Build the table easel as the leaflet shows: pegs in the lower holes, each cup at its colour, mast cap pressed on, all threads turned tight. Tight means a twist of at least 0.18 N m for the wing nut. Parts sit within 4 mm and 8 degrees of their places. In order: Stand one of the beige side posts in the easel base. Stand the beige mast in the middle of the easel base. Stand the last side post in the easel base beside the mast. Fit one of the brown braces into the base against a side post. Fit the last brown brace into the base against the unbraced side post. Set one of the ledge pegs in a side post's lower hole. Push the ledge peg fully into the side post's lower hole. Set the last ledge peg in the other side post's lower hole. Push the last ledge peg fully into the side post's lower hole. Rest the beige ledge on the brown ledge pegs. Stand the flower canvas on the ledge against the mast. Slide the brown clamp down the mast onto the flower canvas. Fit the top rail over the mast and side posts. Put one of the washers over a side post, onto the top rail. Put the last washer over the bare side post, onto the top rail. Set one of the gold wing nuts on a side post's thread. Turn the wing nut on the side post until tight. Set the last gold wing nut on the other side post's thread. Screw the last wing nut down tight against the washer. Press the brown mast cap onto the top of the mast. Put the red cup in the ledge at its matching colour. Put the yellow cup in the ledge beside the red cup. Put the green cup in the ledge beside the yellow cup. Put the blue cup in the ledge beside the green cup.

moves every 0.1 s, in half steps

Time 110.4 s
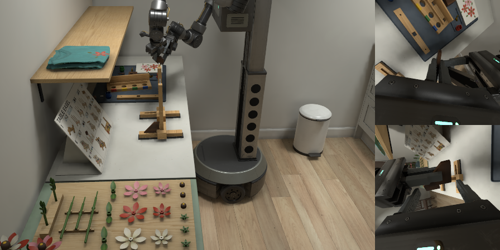C531 R468671716468548418485582555089e510677823 L460673718493586550567468566007e474566721

R544476562502502503500
R559476568506504505500e525518523 L500504497497498500500
R570478570508506507500 L498512491495496496500
R566484560508504507500 L496530478491488494500
R547492542506502505500e479492509 L492550463486480491500
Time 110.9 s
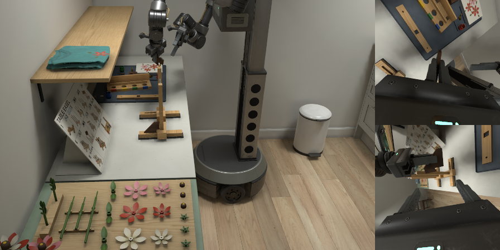C531 R483665733463550422483579559089e515680830 L459676716493588546564469570007e473568721

R524496522504502502500e466486505 L490570447479472486500
R510500507e477490503 L486586435474464482500e486572518
Re490496500 L484590426471460482500
L486590422471460482500
L486584415474460482500
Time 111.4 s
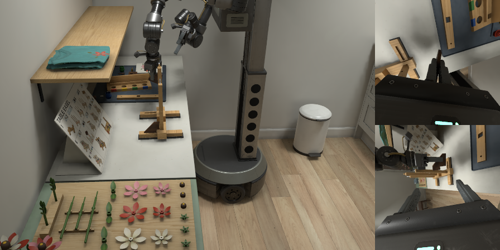C531 R487665736462551423483578560089e511678830 L456698699496597524534479591007e470585722

L487582410474460482500e495582481
L485576408477460483500e499582473
L484574409477460483500e502588463
R498500501 L485566418479464486500e506582458
L493556438486474491500e510574467
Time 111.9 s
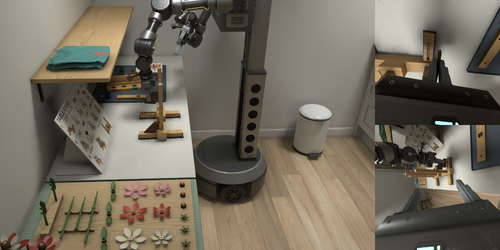C531 R487665736462551423483578560089e510678830 L452717677507600504498496600007e470606713

L498542461491484494500
L501526484
L500512497499498498500
R501500502
L501500502500500500500
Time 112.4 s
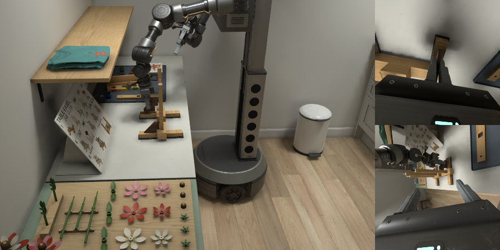C531 R487665736462551423483578560089e509678830 L451724671510599501490500600007e471614709

hold
hold
L502502499
L504504499
L506508501
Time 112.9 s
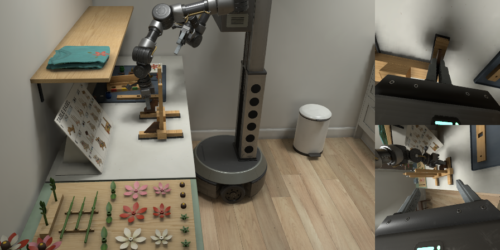C531 R487665736462551423483578560089e509678830 L452725671510600501490500600007e471614709

L504510502
L502512503
L501512502
L500510500
L500510500
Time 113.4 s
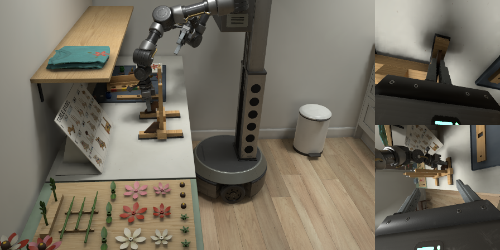C531 R487665736462551423483578560089e509678830 L452728672510600501491500600007e472616709

L502512499
L502512499
L500512500e504518499
L500512500e506520501
L500512500e506518501
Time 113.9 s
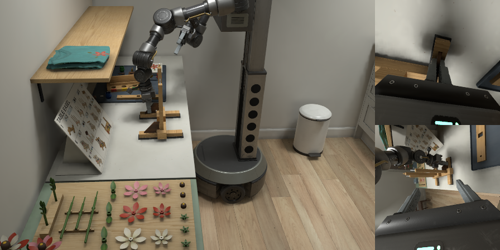C531 R487665736462551423483578560089e510678830 L452730672510599501490500600007e472620708

L500500500e499496498
Le497492500
hold
hold
hold
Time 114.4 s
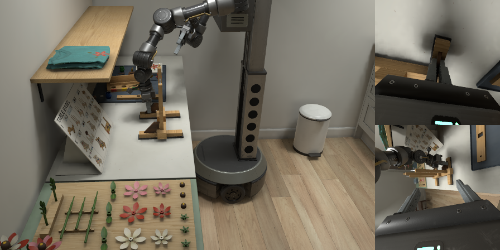C531 R487665736462551423483578560089e510678830 L452730672510600501490500600007e472619708

hold
L500500500500500500513
hold
hold
hold
hold
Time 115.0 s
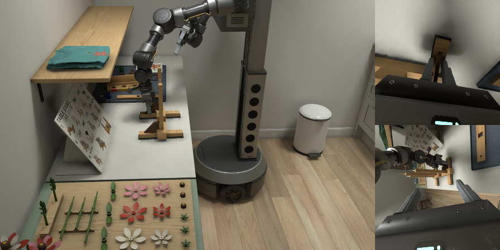C531 R487665736462551423483578560089e510678830 L452730671510600501490500600020e472619708

hold
L500496500
L498490501
L498478501
L497462500
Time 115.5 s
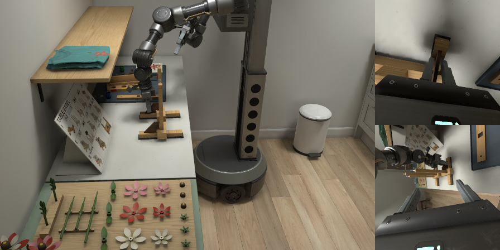C531 R487665736462551423483578560089e510678830 L452727672510600501490500600020e472618709

L494452499
L496452498
L497458490499500498500
L496468468496500501500
L494474436491500502500
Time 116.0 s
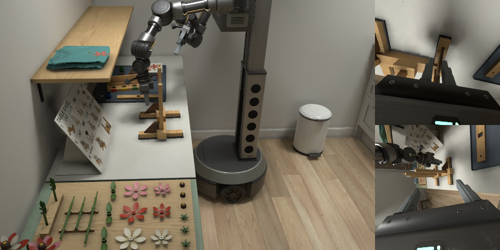C531 R487665736462551423483578560089e510678830 L451716667509600499490502600020e470610710

L494474406488500504500
L491470386485500506500
L492468380485500506500
L492466378484502505500
L492466380484502505500
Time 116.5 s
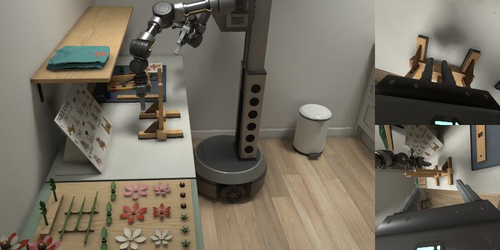C531 R487665736462551423483578560089e510678830 L449708637505599485491515598020e472609696

L491466379482500506500
L491466379482500506500
L492468380483500508500
L491468386485502506500
L495472404486502505500
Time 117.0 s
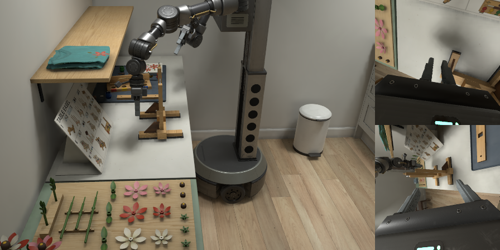C531 R487665736462551423483578560089e510678830 L446700606500596471490528595020e479609675

L496480432491500504500
L497490462494500502500
L496494485
hold
hold
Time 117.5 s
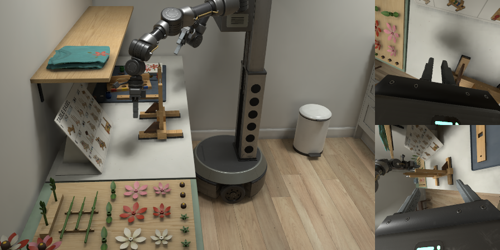C531 R487665736462551423483578560089e510678830 L446698599498595468490532594020e483609667

hold
L500500500 B500500501
B500500506
B500500513
B500500520
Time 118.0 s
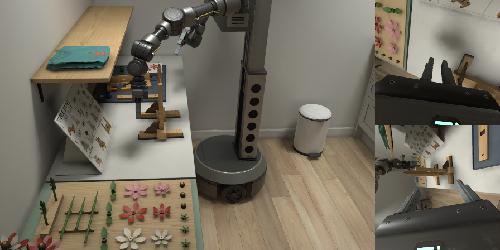C531 R488665734464551422482578560089e509678829 L450698596499595468488532594020e485609666

B500500526
L503500498 B500500533
R502500499 B500500540
B500500546
L503500500 B500500551
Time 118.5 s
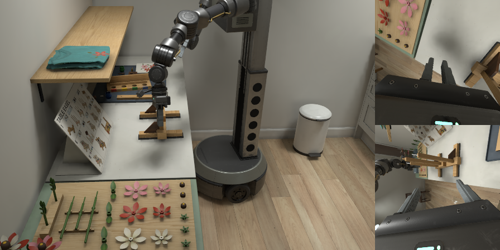C531 R494665723474551418474578557089e504678820 L474698582503595468476532592020e501609655

B500500557
R502500499 L502500499 B500500562
B500500567
B500500570
R503498500 L503498500 B500500574
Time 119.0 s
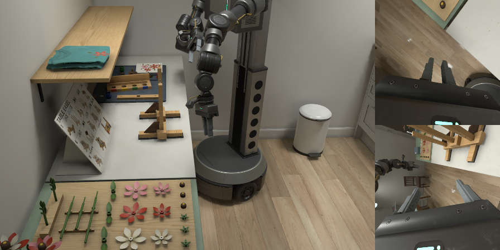C531 R513665703496551414460578548089e497678802 L531698562512595470453532582020e534609641

B500500577
B500500579
B500500581
L501500502500498500500 B500500582
B500500585
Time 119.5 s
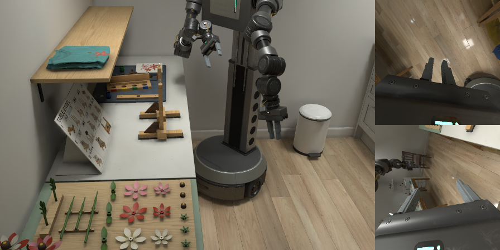C531 R540665688523551417447578534089e495678777 L600698559520595475430532564020e578609635

B500500586
B500500584
B500500584
B500500581
B500500579
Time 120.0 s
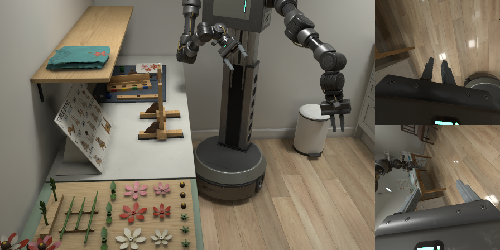C531 R571665682547551428439578516089e500678752 L669698577527595483413532538020e624609643

B500500578
B500500574
B500500570
B500500566
L497498500 B500500562
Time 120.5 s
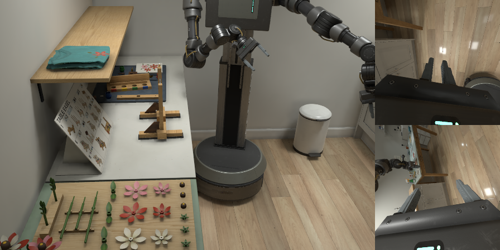C531 R598665684565551444437578499089e512678732 L720698610531595491406532514020e660609661

B500500557
B500500552
B500500546
R497500500 L499498498 B500500540
B500500534
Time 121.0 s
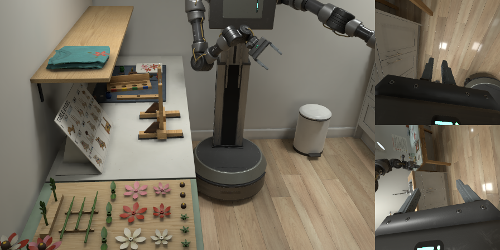C531 R614665689573551455438578489089e522678721 L747698636532595496405532498020e682609679

L496498498 B500500527
B500500520
B500500513
R497500500 L498500497499502498500 B500500506
B504500502
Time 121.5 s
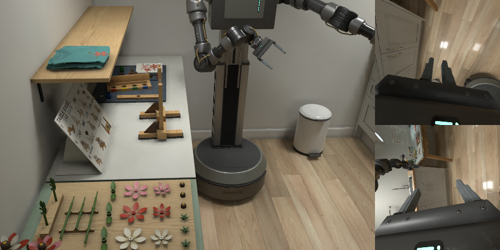C531 R620665692576551460439578484089e526678718 L756698647532595497406532492020e688609686

L497498500500500500500 B513500500
R499500496 B525500500
B536500499
L501508492 B546500499
B553500500
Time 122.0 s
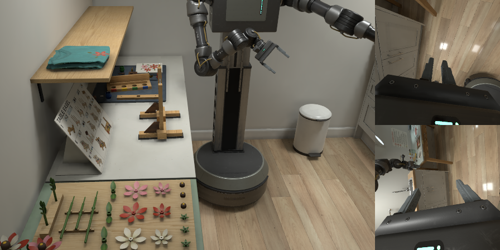C531 R621665674576551460439578484089e527678702 L757698629532595497406532492020e688609671

B560500500
B564500500
B565500500
B565500500
B563500500
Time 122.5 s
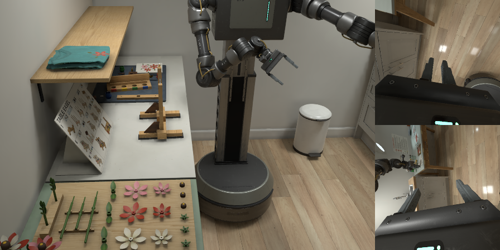C531 R623665639576551460439578485089e529678668 L759698594532595497406532492020e691609637

B558500500
B550500500
B541500500
B531500500
B519500500
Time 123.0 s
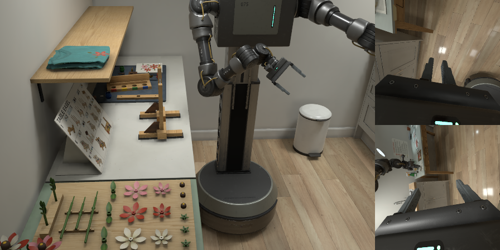C531 R624665615576551460439578485089e530678643 L760698571532595498406532492020e692609612

B508500500
B501500495
B499500487
B500500477
L496500495 B500500468
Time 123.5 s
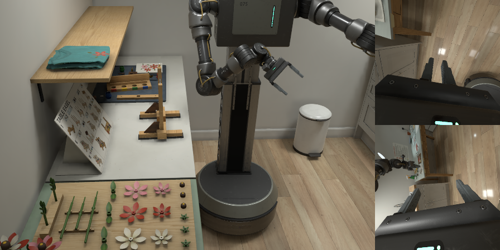C531 R620665614574551456439578487089e528678643 L754698563532595495405532496020e689609606

R495502494 B500500459
L496500495 B500500451
B500500445
B500500437
L497498500 B500500432
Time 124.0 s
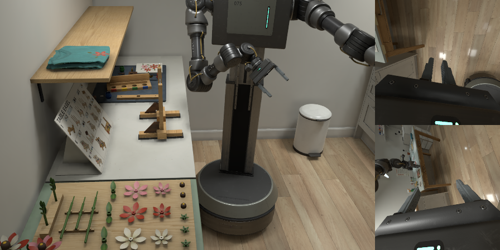C531 R600665607564551442437578500089e517678654 L720698530530595489406532516020e668609587

B500500427
B500500423
B500500421
B500500420
R500498503 L498498501500502500500 B500500418
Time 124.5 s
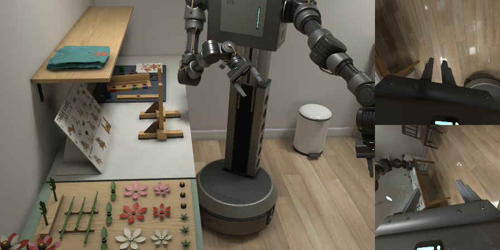C531 R570665606544551426440578518089e505678674 L663698496526595481415532542020e631609567

B500500418
B500500420
B500500424
B500500427
L504498502 B500500433
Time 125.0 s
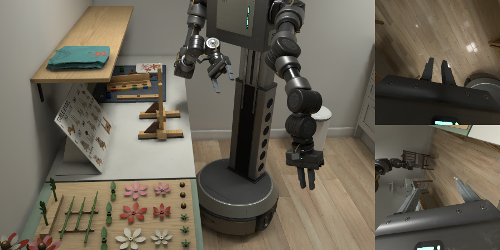C531 R542665613521551417448578535089e499678697 L599698481519595474432532566020e588609558

B500500438
B500500445
B500500453
R502500499 L503500500 B500500461
B500500470
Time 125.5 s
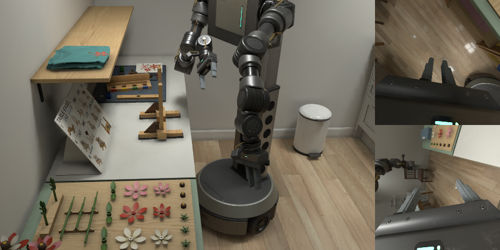C531 R525665621506551414455578544089e499678714 L558698482514595471445532577020e558609560

B500500478
L504500499500498500500 B500500487
R502500499
hold
hold
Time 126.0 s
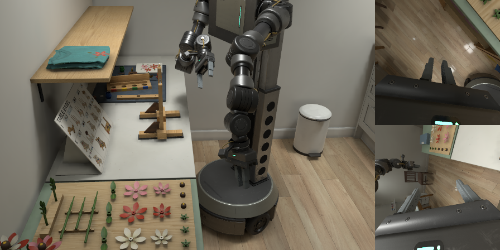C531 R523665623503551414457578545089e500678717 L551698483514595471447532578020e552609561

hold
R501498502
hold
hold
hold
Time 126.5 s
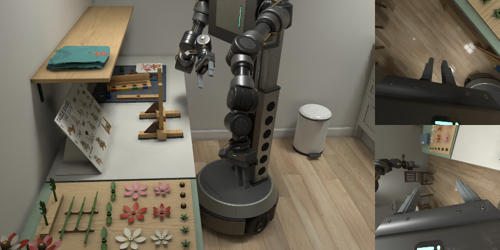C531 R523665623503551414457578545089e499678717 L551698483514595471447532578020e552609561

R494506509501500502460e477496510
R486514521503502500460e454490522
R471528542505504504460e431486542
R459542559508506504460e438492564
R448554577511508504469e463508591
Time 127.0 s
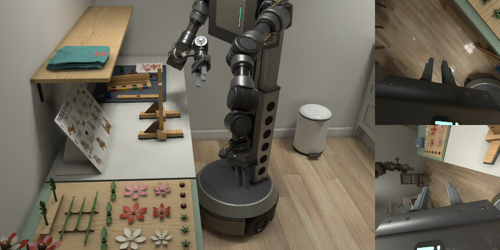C531 R517672633498555417457575550035e488676725 L551698483514595471447532578020e552609561

R444560588511510504500e497524615
R442562592512510506500e528534629
R441564590513508508500e553536633
R439564592513508508500e572530634
R439564592512510506500e580520628
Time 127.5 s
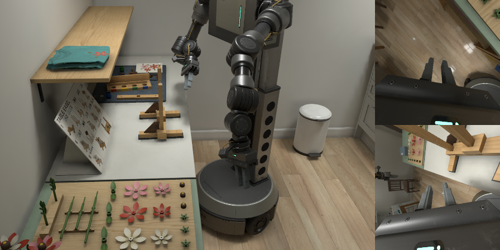C531 R503687654490563423457567561026e496683758 L551698483514595471447532578020e552609561

R439562592510510507500e581508620
R437562593512510509500e573498610
R437556593513510508500e554486594
R436548594512512506500e535476589
R434540598512512506500e517468588
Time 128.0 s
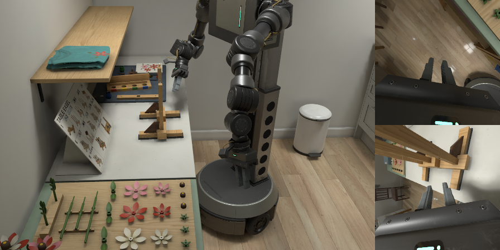C531 R485703681478571433460557572026e511681786 L551698483514595471447532578020e552609561

R432532599513510508500
R429522602513510508500
R429514602510510507500
R429510604510512507500
R427510606513510508500
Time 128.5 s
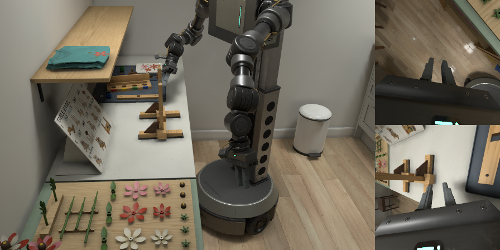C531 R466708709468576443464546581026e509667808 L551698483514595471447532578020e552609561

R429510602513510508500
R427510606512510506500
R429510604512512506500e502448549
R429510604513512508500
R430510603513510508500
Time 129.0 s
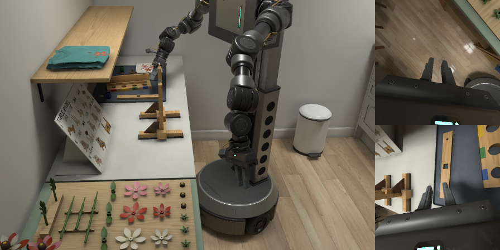C531 R447711736459579455469534589026e507652822 L551698483514595471447532578020e552609561

R430510606513510508500
R429510604512510506500
R427510606512510506500
R430510603513510508500
R430514606513512508500e498482511
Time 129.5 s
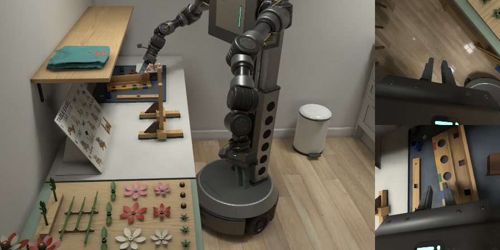C531 R429713764451581468475522594026e506641830 L551698483514595471447532578020e552609561

R430516603512512506500e496490505
R430516603512510506500
R429516604513510508500
R430518603513510508500
R430518606513512508500
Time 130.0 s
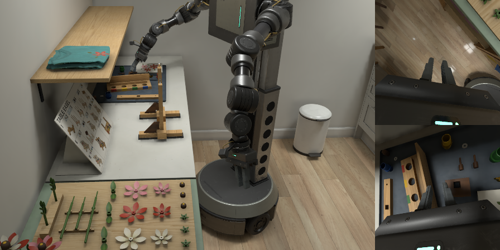C531 R410718792444581482483511598026e502638830 L551698483514595471447532578020e552609561

R431518605513512508500
R435518600512510506500
R439516592512508506500
R455512569509508506500e474512482
R473508543e484514485
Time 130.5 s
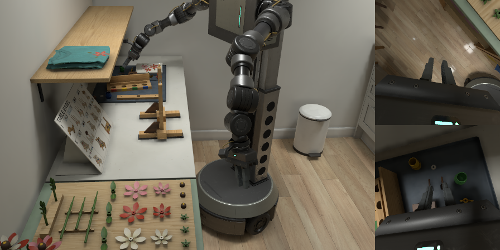C531 R395722815439579494491501600026e494639827 L551698483514595471447532578020e552609561

R487504520503502500500
hold
hold
hold
hold
R500504500
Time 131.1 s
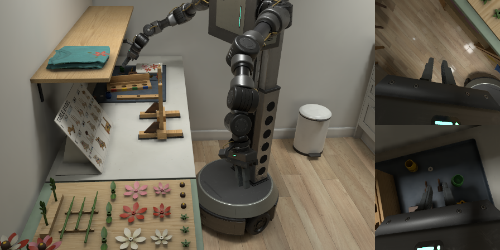C531 R394722816439579495491500600026e493640825 L551698483514595471447532578020e552609561

R500510500
R500516500500502500500
R498524501
R498532501500502500500
R497536500501502502500
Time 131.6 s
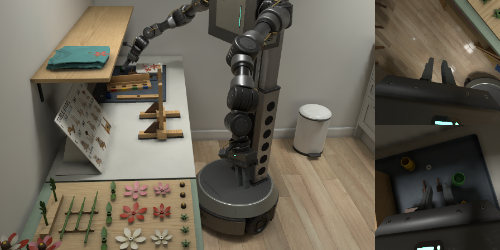C531 R394727816439579495492500600026e492643823 L551698483514595471447532578020e552609561

R500536500501504502500
R498532501
R500524500500502500500
R500516500
R500508500
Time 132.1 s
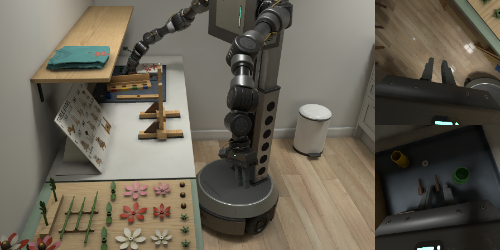C531 R393734816438578497494500600026e491648818 L551698483514595471447532578020e552609561

R500502500500500500481
hold
hold
hold
hold
hold
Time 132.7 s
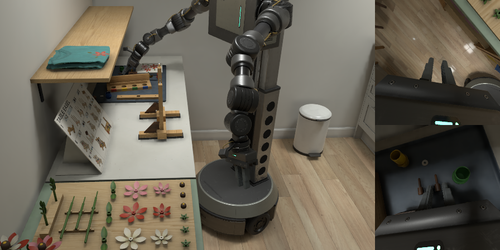C531 R393735816438578497494500600017e491649818 L551698483514595471447532578020e552609561

hold
hold
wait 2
R500492500
R500482500
R503466498
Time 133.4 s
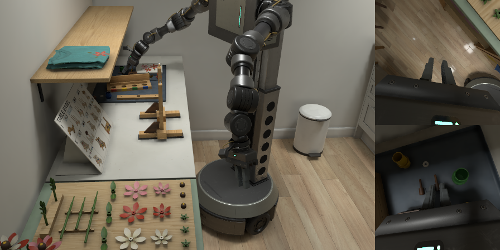C531 R393733816438579497495500600013e491647819 L551698483514595471447532578020e552609561

R507454492497500500500
R515448476496502501500
R529450455493502500500e534478532
R545458433488500501500e546490528
R557464414484502502500e553500523
